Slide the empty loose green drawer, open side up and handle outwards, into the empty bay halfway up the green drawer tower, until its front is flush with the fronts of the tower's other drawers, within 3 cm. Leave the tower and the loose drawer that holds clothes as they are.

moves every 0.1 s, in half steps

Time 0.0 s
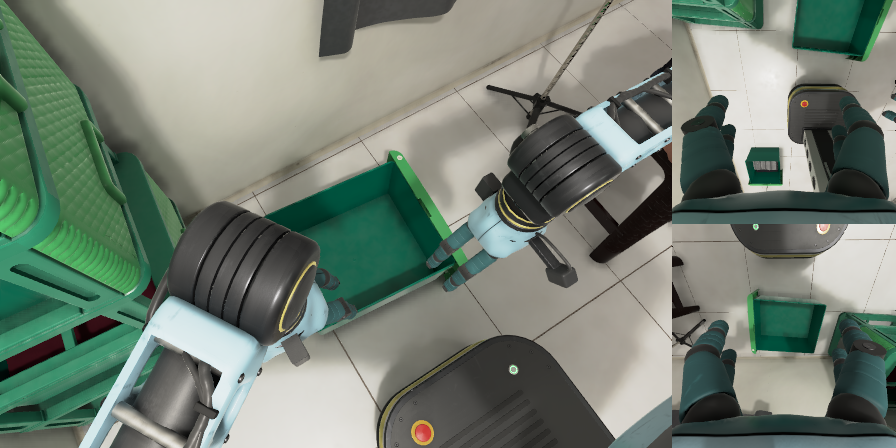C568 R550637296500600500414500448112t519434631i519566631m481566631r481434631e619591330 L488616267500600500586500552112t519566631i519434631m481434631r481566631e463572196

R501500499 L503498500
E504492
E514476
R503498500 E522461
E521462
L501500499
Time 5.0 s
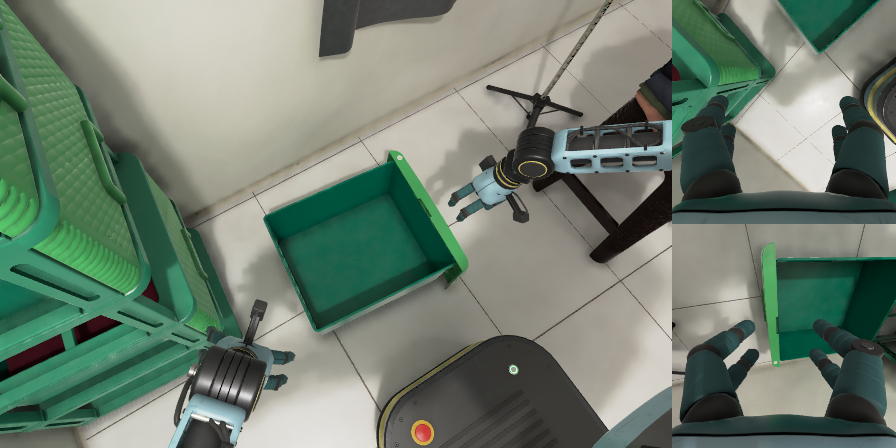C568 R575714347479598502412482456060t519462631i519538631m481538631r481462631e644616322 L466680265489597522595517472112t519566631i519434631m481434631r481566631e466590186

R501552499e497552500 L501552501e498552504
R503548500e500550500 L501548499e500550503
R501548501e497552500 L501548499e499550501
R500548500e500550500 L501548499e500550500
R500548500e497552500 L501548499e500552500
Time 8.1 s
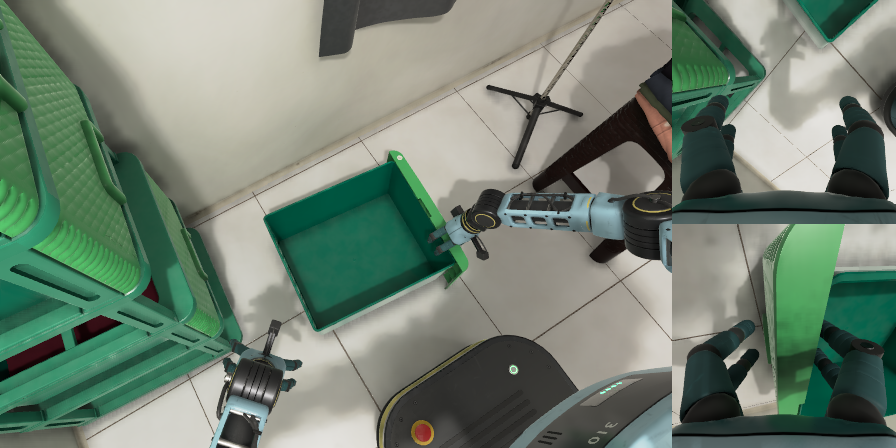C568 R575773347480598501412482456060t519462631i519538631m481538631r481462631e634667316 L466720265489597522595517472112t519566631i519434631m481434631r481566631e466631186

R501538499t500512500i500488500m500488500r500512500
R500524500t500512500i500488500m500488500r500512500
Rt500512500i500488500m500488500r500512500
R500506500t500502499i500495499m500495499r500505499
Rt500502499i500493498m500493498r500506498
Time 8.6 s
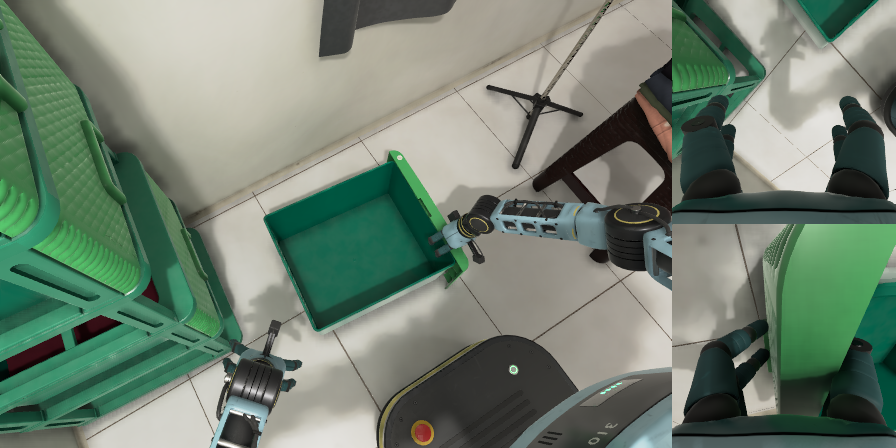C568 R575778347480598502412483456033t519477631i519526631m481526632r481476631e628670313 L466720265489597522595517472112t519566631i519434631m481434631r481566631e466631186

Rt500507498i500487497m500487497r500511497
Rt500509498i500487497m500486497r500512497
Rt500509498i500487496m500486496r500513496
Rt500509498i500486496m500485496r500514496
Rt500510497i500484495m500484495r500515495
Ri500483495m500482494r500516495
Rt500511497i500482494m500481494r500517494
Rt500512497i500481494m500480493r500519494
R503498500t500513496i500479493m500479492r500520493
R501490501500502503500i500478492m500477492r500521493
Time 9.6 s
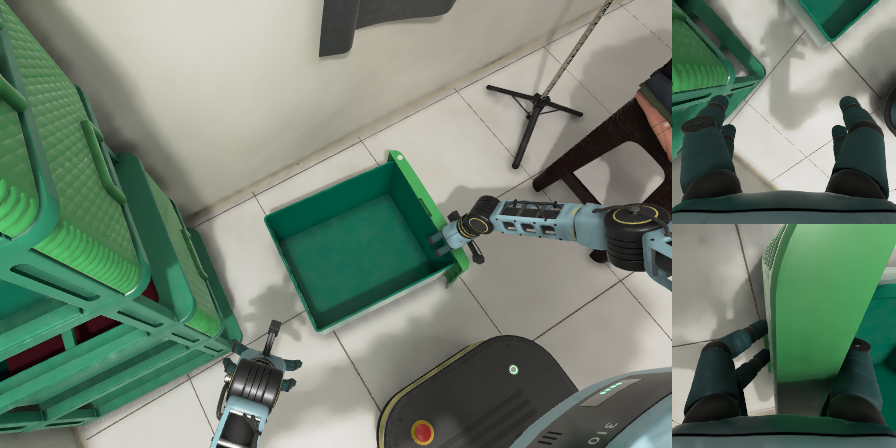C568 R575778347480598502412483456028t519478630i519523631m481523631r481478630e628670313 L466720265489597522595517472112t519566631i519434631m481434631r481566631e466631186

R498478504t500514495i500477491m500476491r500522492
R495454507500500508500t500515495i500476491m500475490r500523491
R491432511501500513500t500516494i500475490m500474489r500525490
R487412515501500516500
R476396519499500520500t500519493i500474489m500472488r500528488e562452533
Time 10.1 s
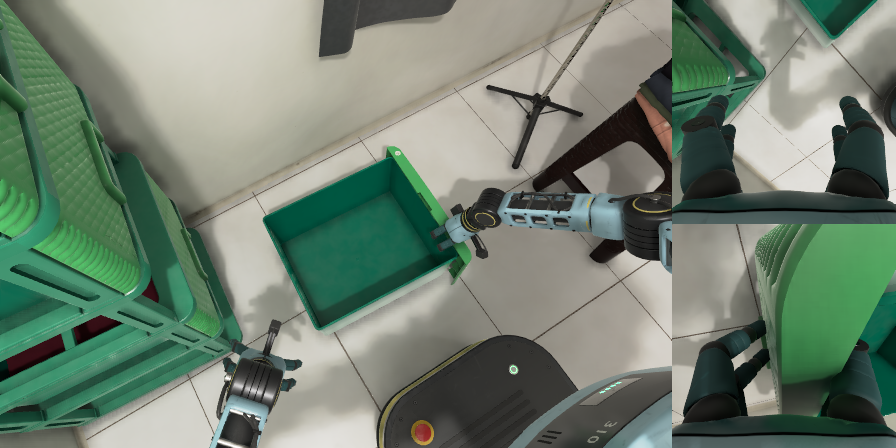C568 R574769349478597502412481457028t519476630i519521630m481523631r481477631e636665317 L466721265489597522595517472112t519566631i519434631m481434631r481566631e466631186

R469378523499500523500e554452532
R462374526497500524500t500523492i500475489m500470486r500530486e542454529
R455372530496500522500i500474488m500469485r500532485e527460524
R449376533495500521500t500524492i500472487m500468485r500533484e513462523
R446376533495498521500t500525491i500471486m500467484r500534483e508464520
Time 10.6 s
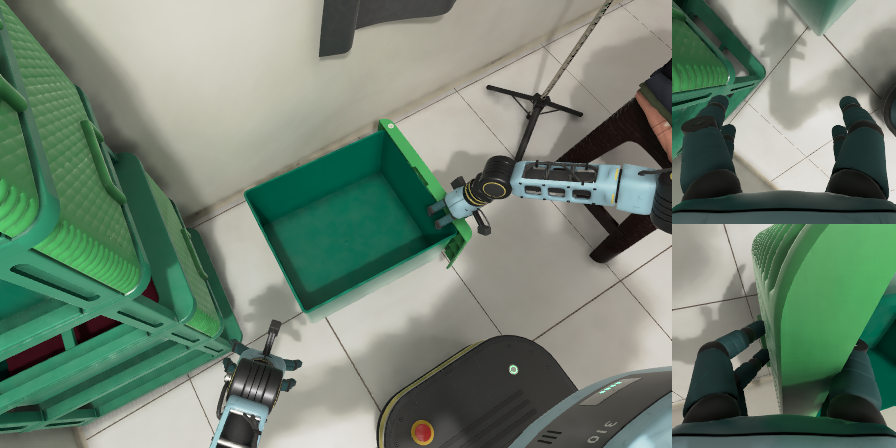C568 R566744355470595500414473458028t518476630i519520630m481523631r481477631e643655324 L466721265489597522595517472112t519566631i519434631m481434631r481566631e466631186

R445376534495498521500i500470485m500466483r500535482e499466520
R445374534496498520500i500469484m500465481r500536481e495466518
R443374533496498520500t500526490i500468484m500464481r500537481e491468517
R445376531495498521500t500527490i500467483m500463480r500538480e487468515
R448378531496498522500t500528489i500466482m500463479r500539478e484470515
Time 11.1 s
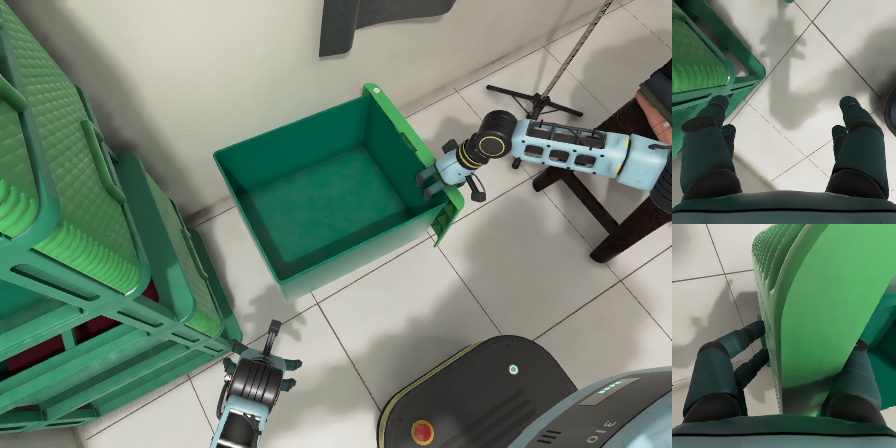C568 R554718362464593496416465458028t518476630i519520630m481522631r481477631e639647328 L466721265489597522595517472112t519566631i519434631m481434631r481566631e466631186

R449380527496498520500i500466481m500462478r500540477e482470513
R451384520498500518500e480472513
R454392509498500515500e483472510
R456400499499500514500e484472509
R458410489e485474508
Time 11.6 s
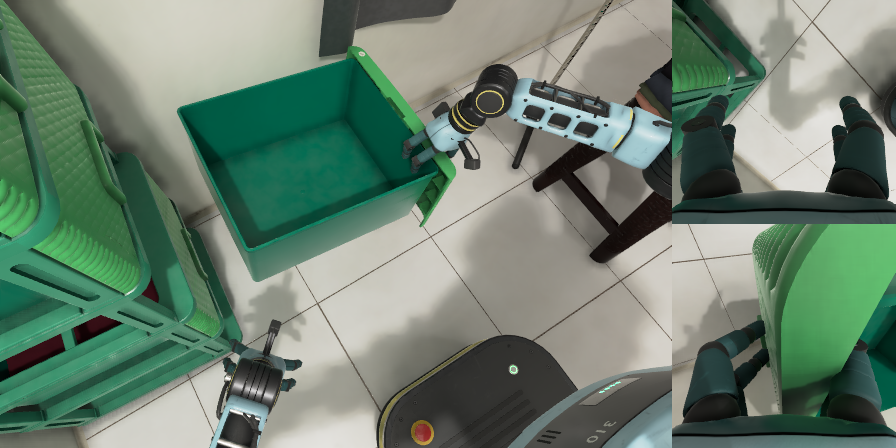C568 R544695366459591494418460458028t518476630i519520630m481522631r481477631e633639331 L466720265489597522595517472112t519566631i519434631m481434631r481566631e466631186

R460418482e487478506
R460434480e487482504
R463450480
R463468480
R467480481
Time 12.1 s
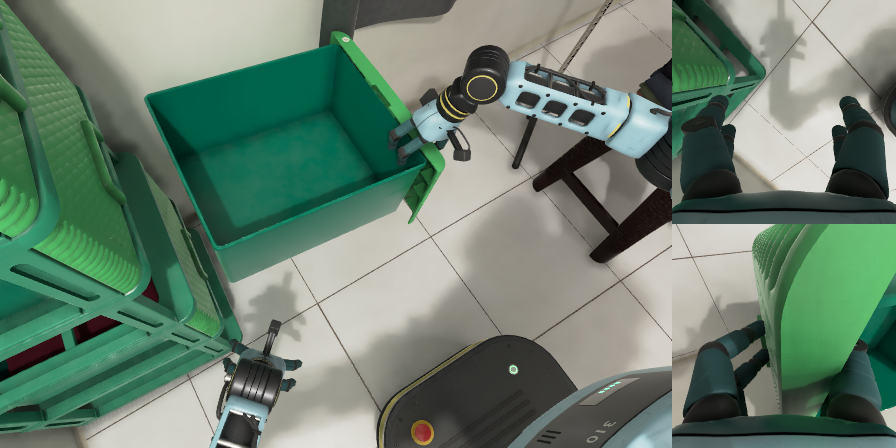C568 R535682362458591494418460458028t518476630i519520630m481522631r481477631e627634332 L466721265489597522595517472112t519566631i519434631m481434631r481566631e466631186

R471490483
R478494488
R482494489
R486494491501500516500
R489494494
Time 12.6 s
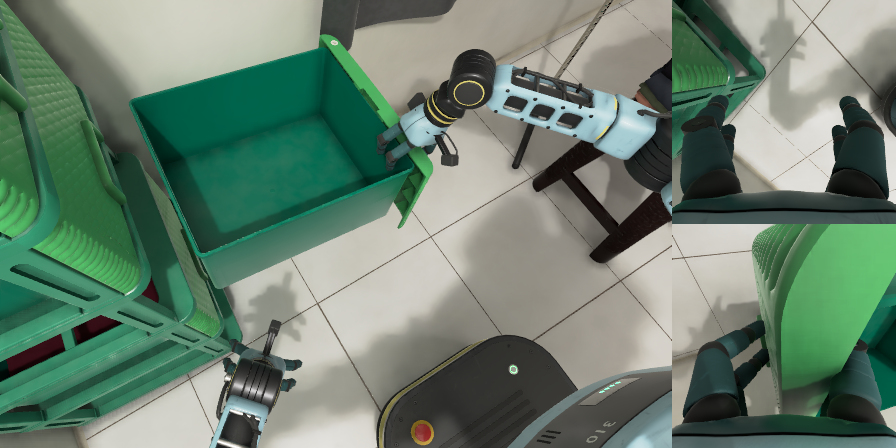C568 R529682359458590494419459458028t518476630i519520630m481522631r481477631e623634332 L466721265489597522595517472112t519566631i519434631m481434631r481566631e466631186

R490494495499500517500
R493494495501500516500
hold
hold
hold
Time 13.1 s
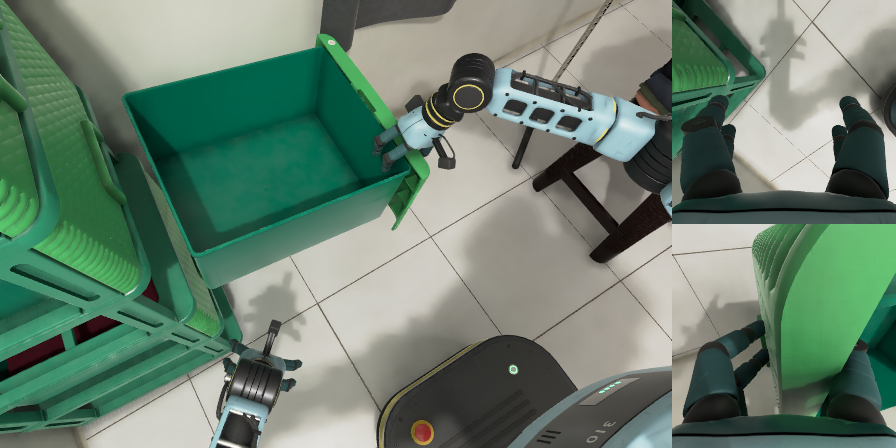C568 R528682358455589494420457458028t518476630i519520630m481522631r481477631e624635332 L466721265489597522595517472112t519566631i519434631m481434631r481566631e466631186

R499494499501500513500 L507498502499504501500
R496492498501502513500 L515498505499506501500
R490492495502504514500 L529498514500512503500
R486492494502506514500 L540498520498516504500
R479496489 L554498527497522506500
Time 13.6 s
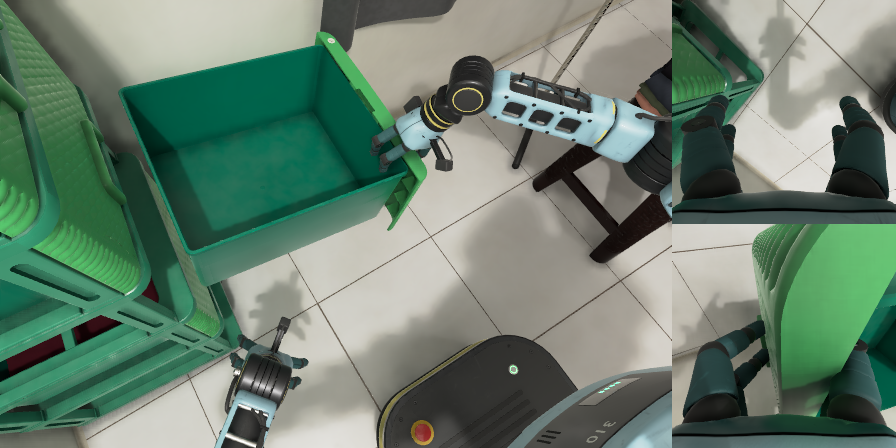C568 R526682358453588495420455460028t518476630i519520630m481522631r481477631e623635332 L470721267489597522592518466112t519566631i519434631m481434631r481566631e465632188

R472500485501504513500 L562498530497524506500
R467504481 L566498532497528506500
R464506481502500511500 L565500533497528506500
R463508480 L568500533497528506500
R464506478502500509500 L568498533497528506500e500516557
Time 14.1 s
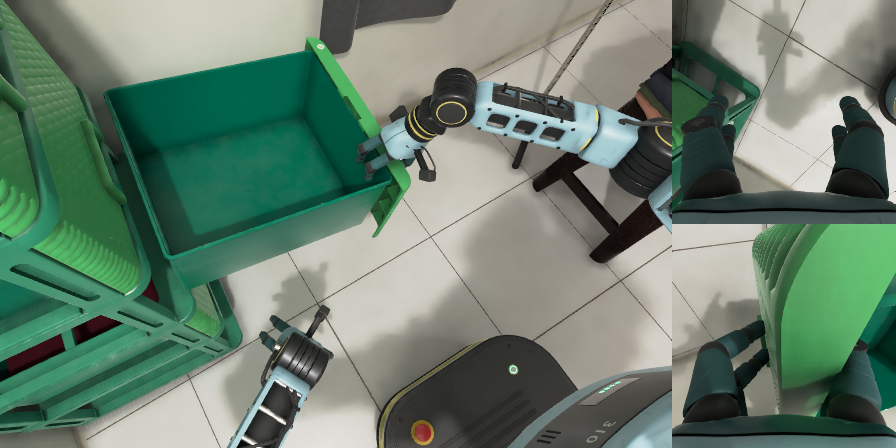C568 R519684354452588496420455461028t518476630i519520630m481522631r481477631e618637330 L484721274489597521583521448112t519566631i519434631m481434631r481566631e465637197

R466494480503500506500 L568498533498528507500e501514558
R464480481504500504500 L565498533498528507500
R463466480506500503500 L568498533497528506500
R460458477506500500500 L568498533497528506500
R453452475507500499500 L568498533497528506500
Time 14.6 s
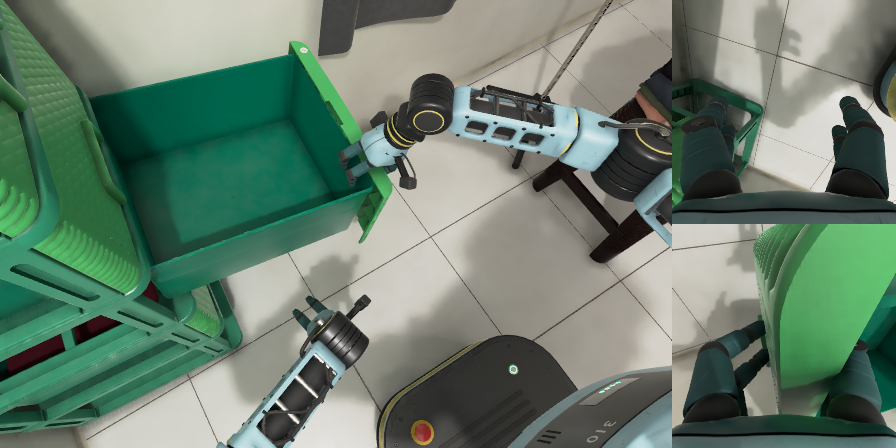C568 R511681349455590498418459460028t519476630i519520630m481522631r481477631e609634328 L498721282489597521569523431112t519566631i519434631m481434631r481566631e466641210

R446448471509500498500 L565500533497528506500
R438446467509500498500 L566500532497528506500
R432446464507500496500 L566498532497526506500e521512565
R428450463507500499500 L562498530498524504500
R430458464506500500500 L554498527498522504500
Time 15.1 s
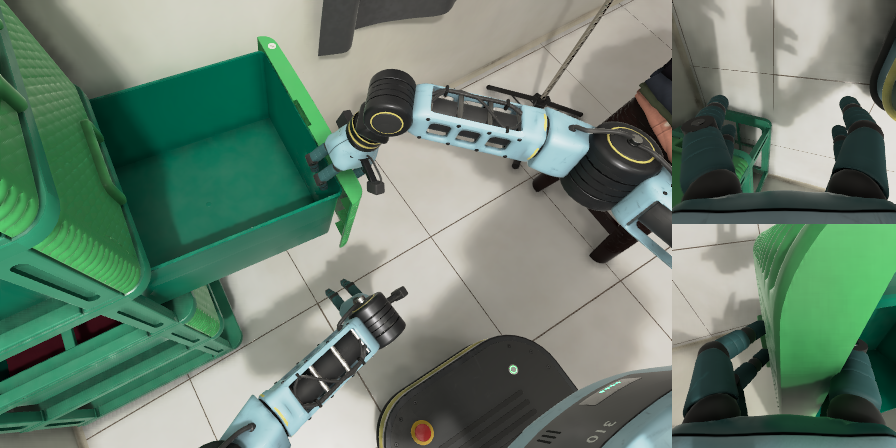C568 R497671342463593502415467458028t519476630i519520630m481522631r481477631e591625320 L512721289489597521552523418112t519566631i519434631m481434631r481566631e470644224

R441470470i500466482m500461477r500540476 L542498519500518503500
R459480478 L528498513500512503500
R476488489
R489492497502500509500 L508498503
hold
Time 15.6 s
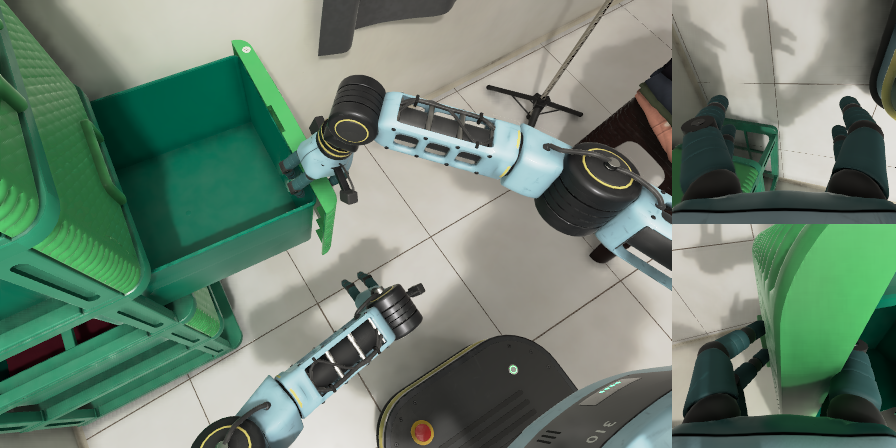C568 R489667338465594503414470458028t518476630i519520630m481522631r481477631e580621310 L518721292489597521545524414112t519566631i519434631m481434631r481566631e472645229

hold
hold
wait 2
R497492503
hold
R497492503
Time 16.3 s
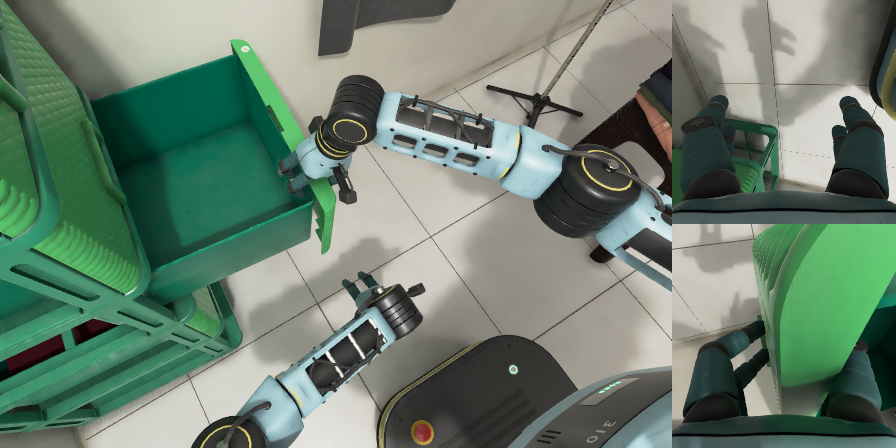C568 R489667338465594503414470458028t518476630i519520630m481522631r481477631e580621309 L518721292489597521545524414112t519566631i519434631m481434631r481566631e472645229

hold
hold
R497498503501500499500t500521493i500474488m500469484r500532484
Rt500507498i500491497m500489496r500512496
R499496501t500499500i500501500m500501500r500499500
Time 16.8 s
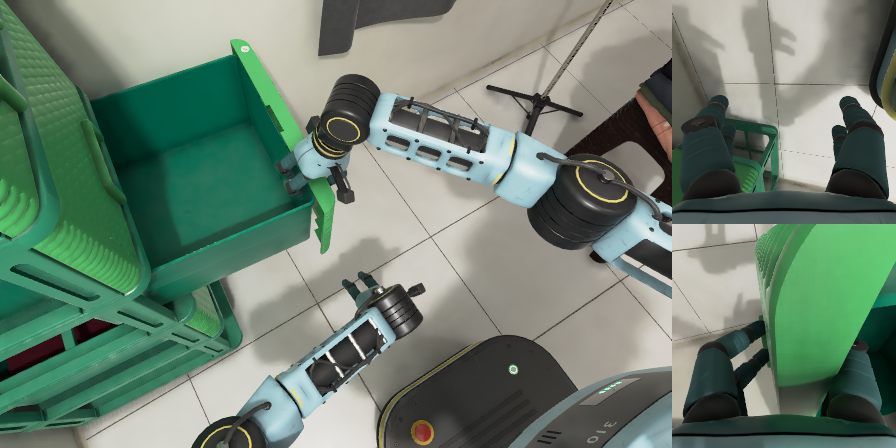C568 R488667338468595504414472458029t518476630i519521631m481523631r481477631e576620305 L518721292489597521545524414112t519566631i519434631m481434631r481566631e472645229

Rt500497500i500503500m500503500r500497500
R500496503t500495500i500505500m500505500r500495500
Rt500486500i500517500m500517499r500486499
Rt500485500i500515500m500514499r500486499
Rt500492501m500510500r500491500
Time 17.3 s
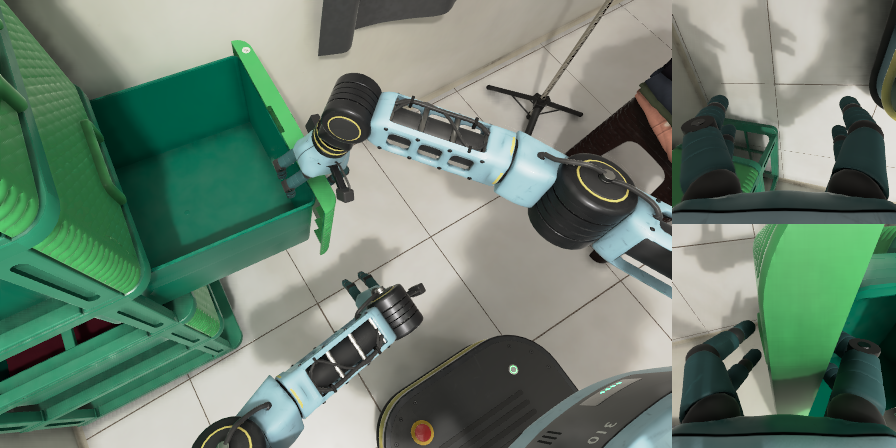C568 R488667338466594504414471458058t518461630i519535631m481537631r481463631e576620305 L518721292489597521545524414112t519566631i519434631m481434631r481566631e472645229

Rt500499500i500505500m500503500
hold
Rt500502500
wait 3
R504494499
R504482499
R506466500
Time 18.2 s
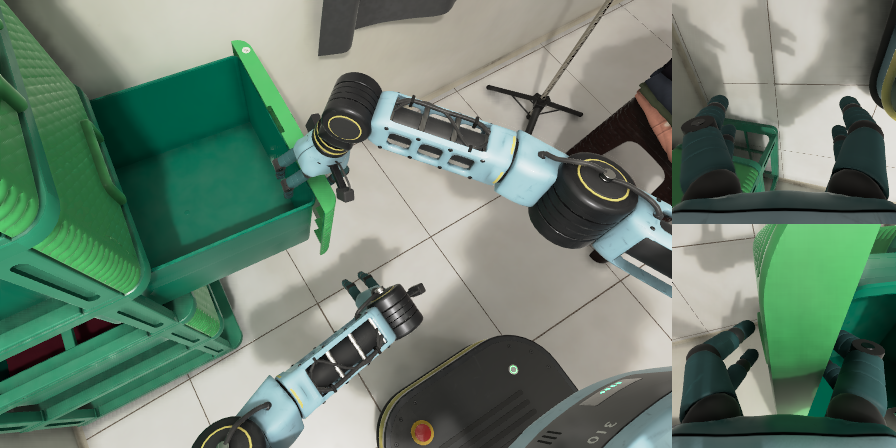C568 R488666339466594504414471458059t518462631i519538631m481538631r481461631e577619306 L518721292489597521545524414112t519566631i519434631m481434631r481566631e472645229

R506438500
R511416501
R527410506
R547422514 L501496501
R578450529 L505486509501500501500
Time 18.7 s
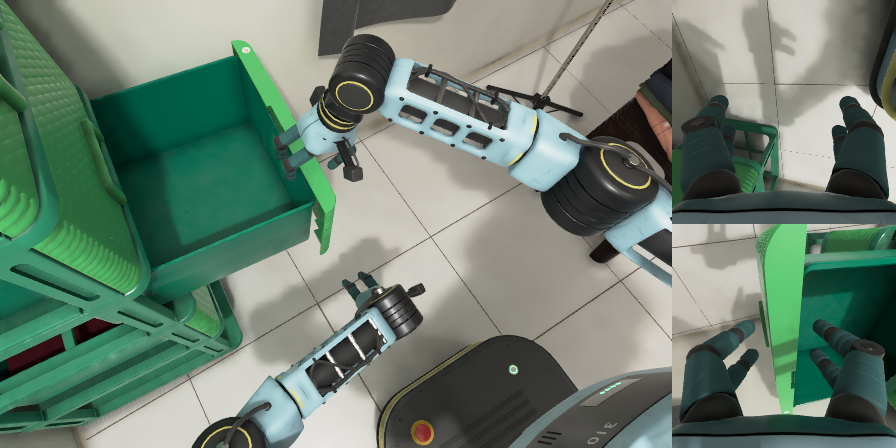C568 R491650340466594504414471458059t518462631i519538631m481538631r481461631e580613309 L518721292489597521545524414112t519566631i519434631m481434631r481566631e472645229

R604476538e617518602 L510472520503500506500
R625494543e631526597 L519448539505498509500
R632504545e634526579 L526426558508498512500
R634506546e625524560 L531408569511498515500
R632506545e621522544 L533402575512498516500
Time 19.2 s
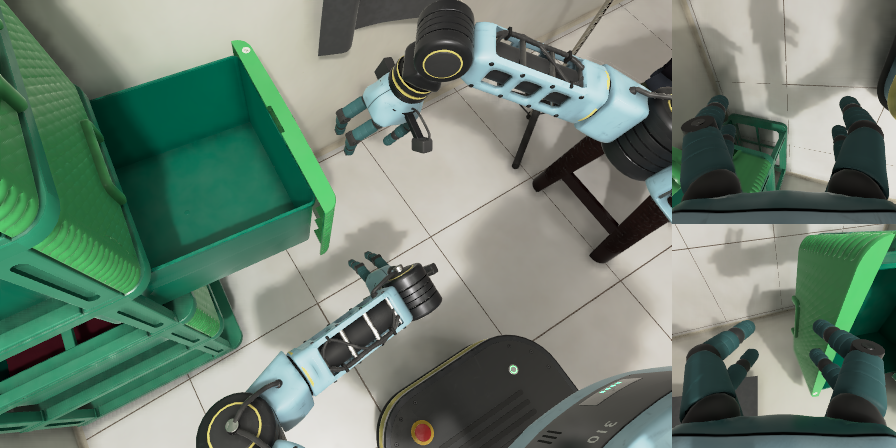C568 R516648349465594505414471458059t518462631i519538631m481538631r481461631e607617329 L522709302483595525544530415112t519566631i519434631m481434631r481566631e475642238

R632506545e616520532 L530402578513496518500
R632506545e612518522 L522408580516496518500
R632506545e613514514 L503422584519496521500
R631506546 L482436587523496525500
R627504544 L466446590525494531500
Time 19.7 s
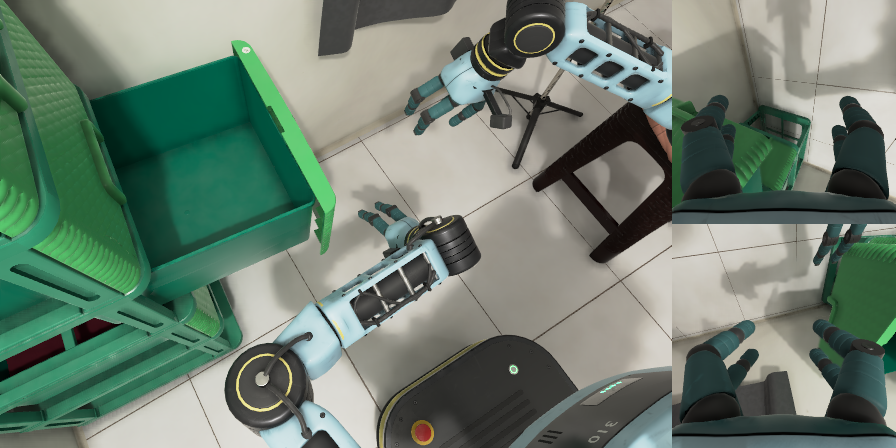C568 R544649360465594505414470458059t518462631i519538631m481538631r481461631e632621334 L524691320468588535541546421112t519566631i519434631m481434631r481566631e484635251

R620504543 L454454593528494534500
R598504533 L449458595530494533500e534476534
R570504523 L447460597530494533500e534476531
R540502512499500499500 L446460595530494533500
L443462595527494530500
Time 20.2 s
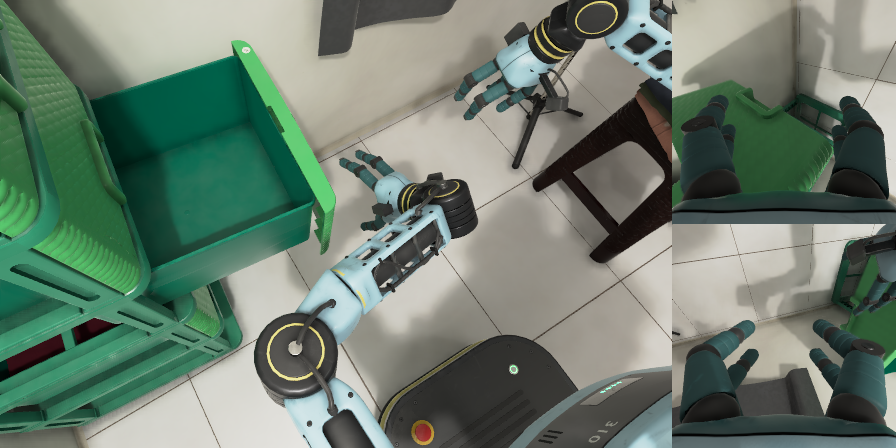C568 R564649367465594504414470458059t518462631i519538631m481538631r481461631e647623332 L513681342446569549530569435112t519566631i519434631m481434631r481566631e491630259

L438468592520496522500
L432474589513498515500
L428480584e532494517
L431484579
L442486564
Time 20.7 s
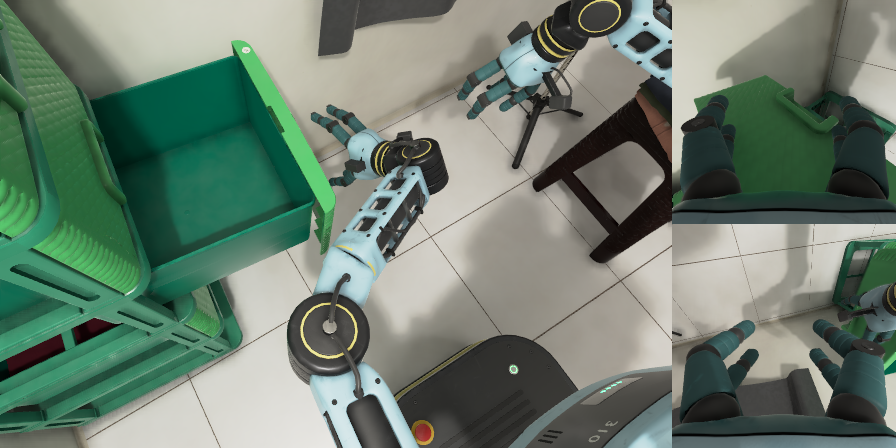C568 R564650367466594504414471458059t518462631i519538631m481538631r481461631e648622332 L498675361438559552524578442112t519566631i519434631m481434631r481566631e500629265

L458490543
L475494523
hold
hold
hold
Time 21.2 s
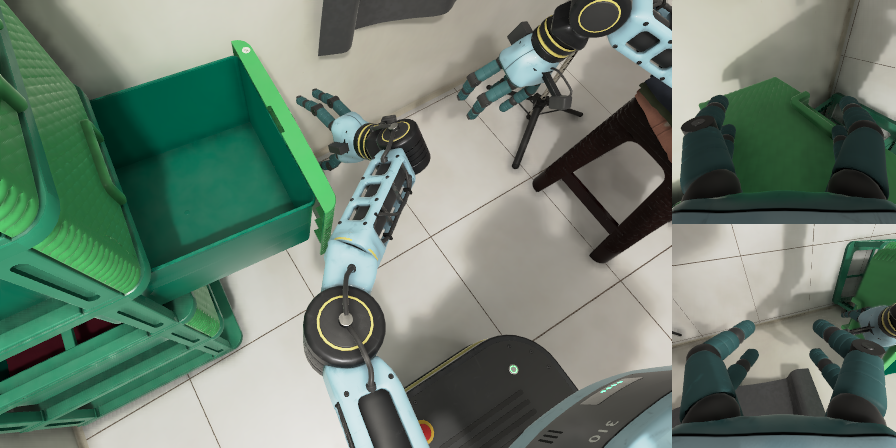C568 R564650367466594504414471458059t518462631i519538631m481538631r481461631e648622332 L493674367438558553524578442112t519566631i519434631m481434631r481566631e503629266

hold
hold
hold
R502498496 L497500497
hold
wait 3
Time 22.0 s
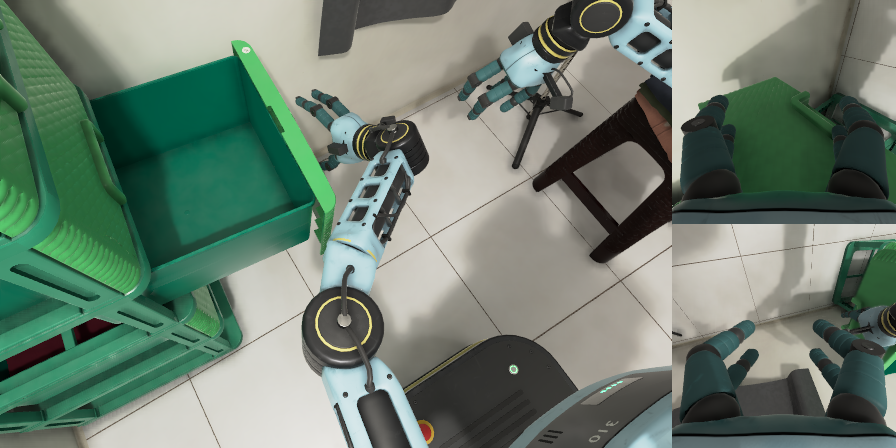C568 R565650367466594504414470458059t518462631i519538631m481538631r481461631e648623332 L493674367438558553523578442112t519566631i519434631m481434631r481566631e503629266

Le502522496
Le503540494
L500500497e509558492
Le515564489
L499498499501500501500e520564487
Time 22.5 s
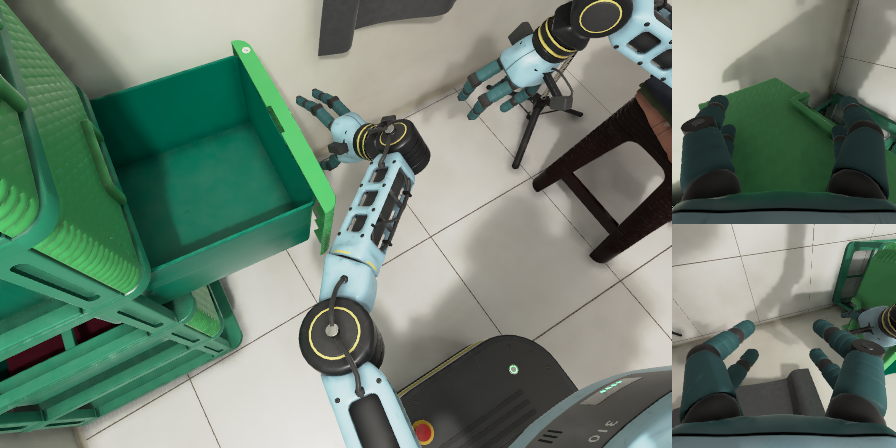C568 R565650367466594504414470458059t518462631i519538631m481538631r481461631e648623332 L493674367439559553524578442112t519566631i519434631m481434631r481566631e504637265

Le529562490
Le536558492
L499500496501500501500e539554492
Le537544493
hold
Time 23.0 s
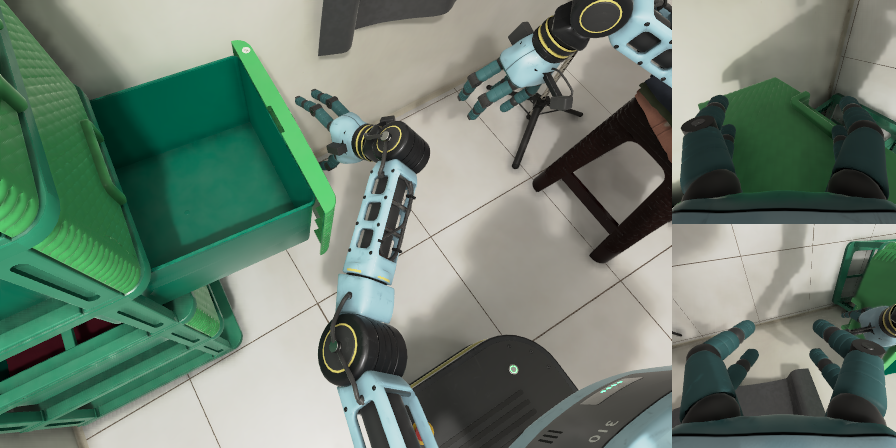C568 R565650367466594504414470458059t518462631i519538631m481538631r481461631e648623332 L493674367439558554524578442112t519566631i519434631m481434631r481566631e510649263

L500500497
hold
hold
L493498495
L483496491
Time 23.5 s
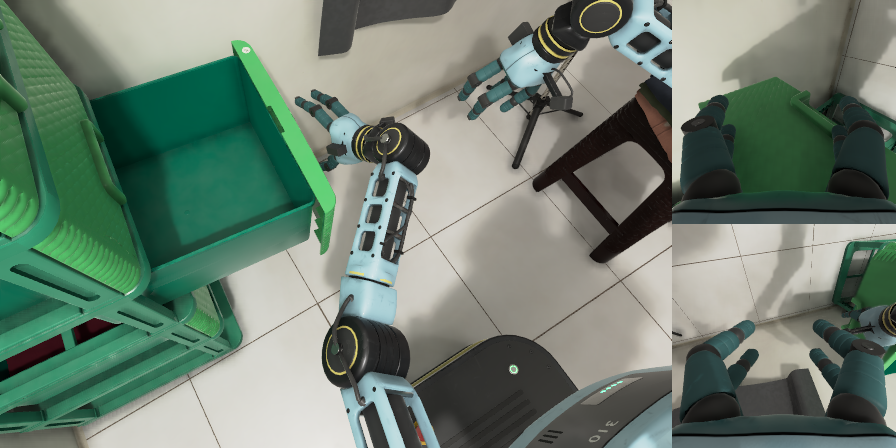C568 R565650367466594504414470458059t518462631i519538631m481538631r481461631e648623332 L492674367439558554523578442112t519566631i519434631m481434631r481566631e512651263

L468494483
L453492475
L441488470501498499500
L431486466501496499500
L421484461500492500500
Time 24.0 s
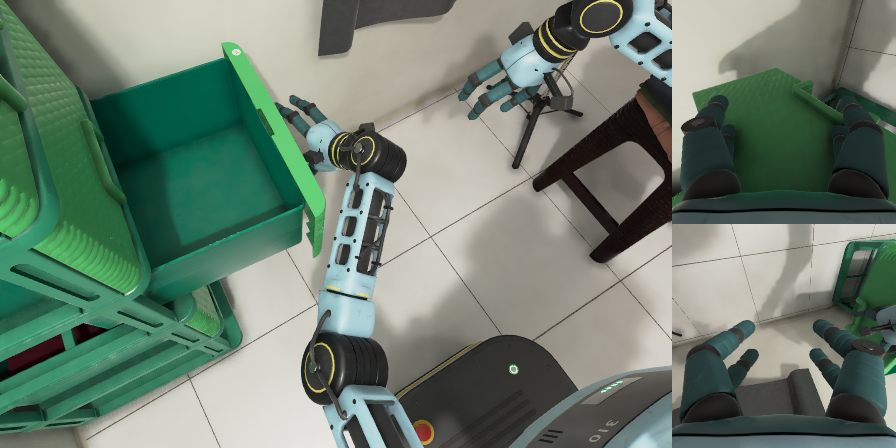C568 R565650367466594504414470458059t518462631i519538631m481538631r481461631e648623332 L481672362439558554524579443112t519566631i519434631m481434631r481566631e504654258

L414484459500490500500
L413482458500490500500
L413482458500490500500
L416484458500490503500
L414486459498488504500
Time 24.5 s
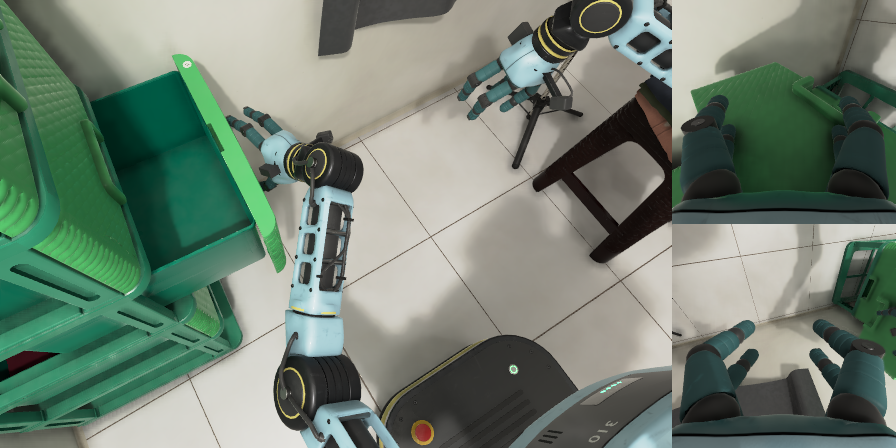C568 R565649367466594504414470458059t518462631i519538631m481538631r481461631e648623332 L463669353435558549528578445112t519566631i519434631m481434631r481566631e495655252

R500500497 L416492461497486508500
L416496461495484510500e472488485
L420500462495486510500
L425500462497488508500
L439498469
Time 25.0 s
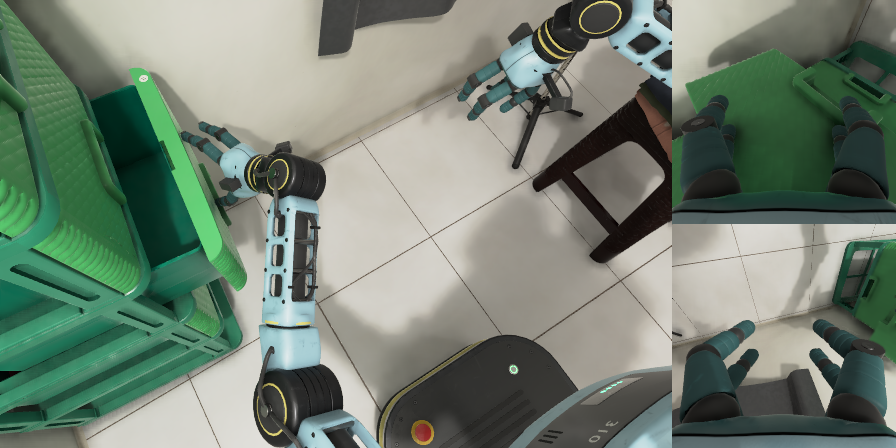C568 R565650367466594504414470458059t518462631i519538631m481538631r481461631e648623332 L445668344427555540528578445112t519566631i519434631m481434631r481566631e489653248

L457498477
L477498486
hold
hold
hold
L492498494r500499501
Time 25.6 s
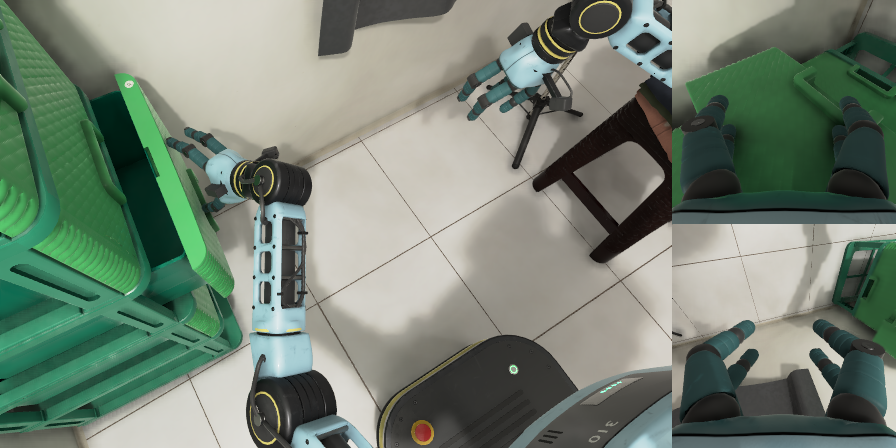C568 R565650367466594504414471458059t518462631i519538631m481538631r481461631e648623332 L441668342426554540528579445112t519566631i519434631m481434631r481567631e487653245

L484498488
L468498480
L459498475r500498500
L449498471
L448498469m500499500
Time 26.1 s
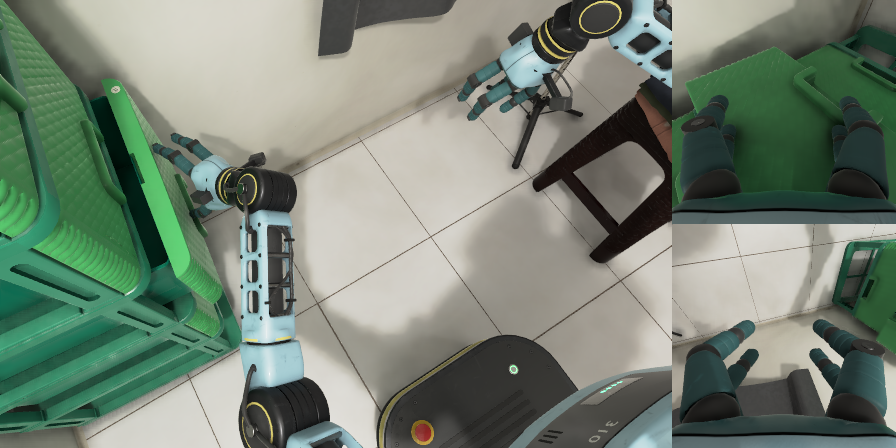C568 R565650367466594504414470458059t518462631i519538631m481538631r481461631e648623332 L434668339426555540528578445112t519566631i519434631m481434631r481566631e485654242

L449498471
L455498474
L460500477
L467500481
L472500485
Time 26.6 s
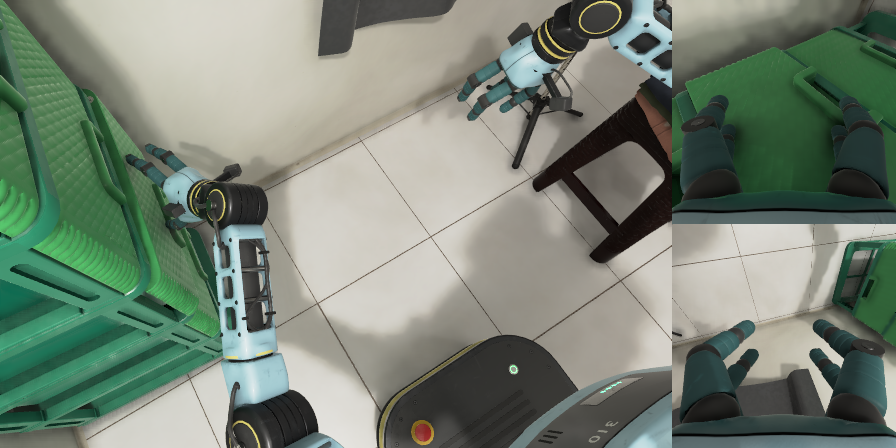C568 R565650367466594504414470458059t518462631i519538631m481538631r481461631e648623332 L425668333426555540528579445112t519566631i519434631m481434631r481566631e481653238

L481498488m500500499
hold
L496498496
Lr500500501
hold
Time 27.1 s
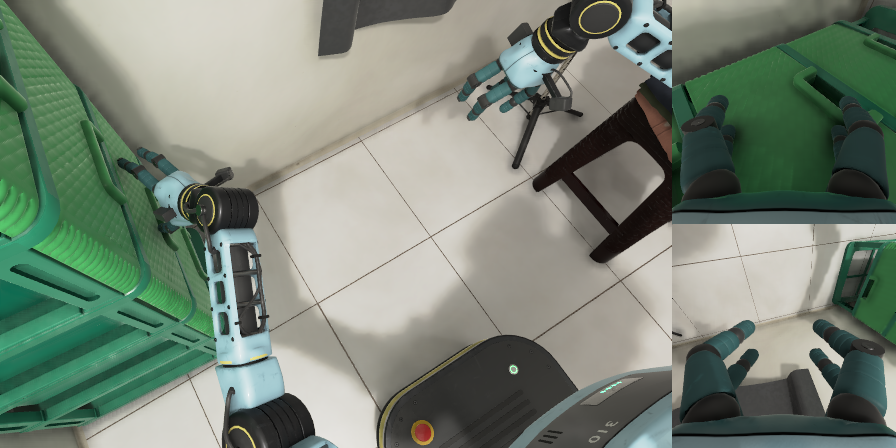C568 R565650367466594504414471458059t518462631i519538631m481538631r481461631e648623332 L422668332426555540528579445112t519566631i519434631m481434630r481566631e480653237

hold
L511498501
L528498504m500500501
L556496508
L580492514r500500499e511508509
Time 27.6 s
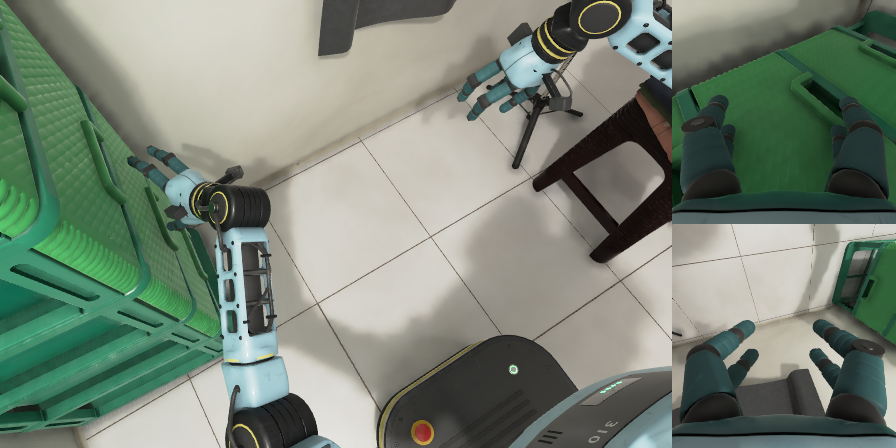C568 R564650367466594504414471458059t518462631i519538631m481538631r481461631e648623332 L428668333426554540528579445112t519566631i519434631m481434631r481566632e481654237

L598490516
L605490518
L605492518r500501500
L600492518
L580494514
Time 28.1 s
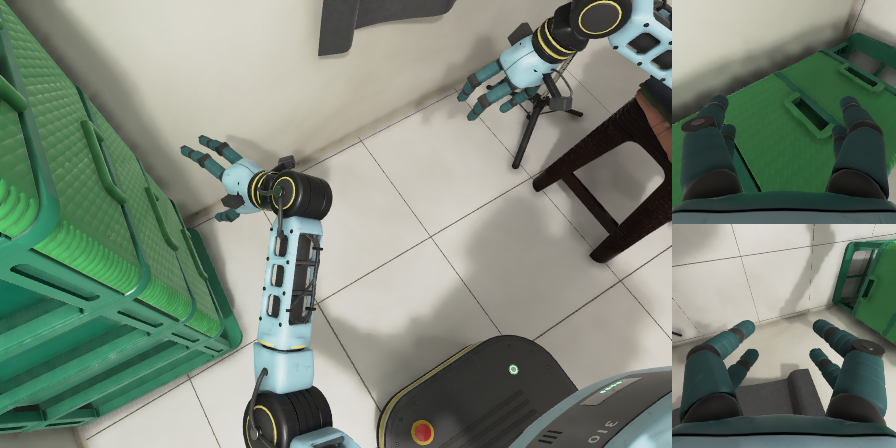C568 R565650367466594504414471458059t518462631i519538631m481538631r481461631e648623332 L450666337426554540528579445112t519566631i519434631m481434631r481566631e486657241

L558494510
L531496504
hold
hold
L501500499
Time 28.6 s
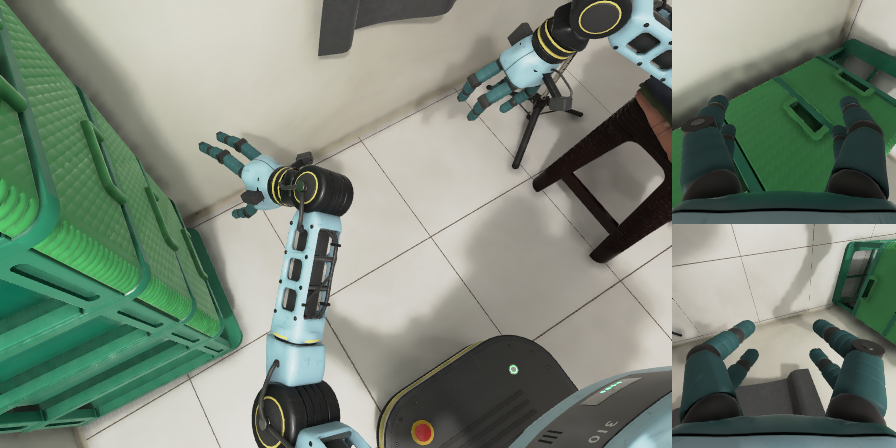C568 R565650367466594504414471458059t518462631i519538631m481538631r481461631e648623332 L456666338426554540528579445112t519566631i519434631m481434631r481566631e488657243

hold
hold
hold
hold
hold
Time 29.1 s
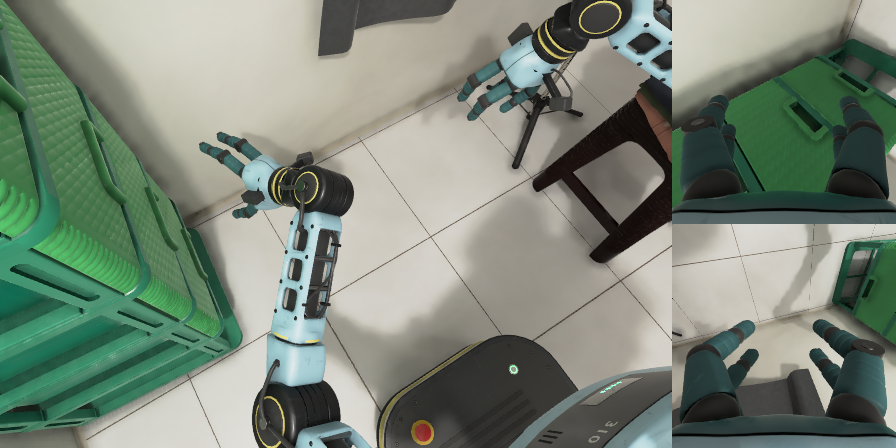C568 R565650367466594504414471458059t518462631i519538631m481538631r481461631e648623332 L456666338426554540528579445112t519566631i519434631m481434631r481566631e488657243

done
